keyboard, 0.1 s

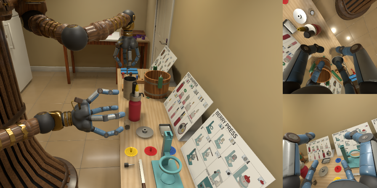R -72 466 705, 96 -5 29, 16 92 -35, 135, tips 0 -77 179, 77 0 179, 0 77 179, -77 0 179. L -66 448 1229, 0 100 0, -96 0 -29, 60, tips 0 40 179, 40 0 179, 0 -40 179, -40 0 179. Base. Camera 783, 3 47 88, 100 -6 0

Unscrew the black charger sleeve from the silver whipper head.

R> a2 f11 w21 k2 q3 L> d2 s7 e3
